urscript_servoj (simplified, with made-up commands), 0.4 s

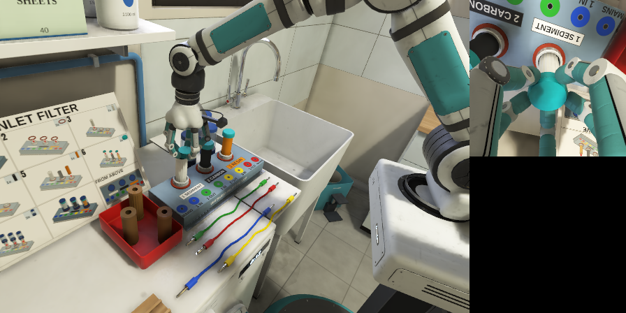R joints -1 37 89 0 54 -35, 653 16 163, -1 0 -100, 80 60 0, 36, tips 0 -26 146, 25 -8 146, 15 21 146, -15 21 146, -24 -8 146. Torso joints 746. Base. Camera 350 576 599, 23 -79 -57, -92 -36 14
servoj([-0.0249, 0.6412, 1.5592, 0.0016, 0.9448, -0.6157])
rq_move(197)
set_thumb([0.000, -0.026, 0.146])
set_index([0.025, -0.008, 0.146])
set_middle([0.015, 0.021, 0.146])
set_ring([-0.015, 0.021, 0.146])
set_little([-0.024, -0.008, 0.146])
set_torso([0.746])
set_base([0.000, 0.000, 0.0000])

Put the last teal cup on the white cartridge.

servoj([-0.0291, 0.6641, 1.5225, 0.0026, 0.9533, -0.6120])
rq_move(221)
set_thumb([0.000, -0.007, 0.136])
set_index([-0.001, 0.001, 0.131])
set_middle([0.000, 0.000, 0.131])
set_ring([0.000, 0.000, 0.131])
set_little([0.000, 0.000, 0.131])
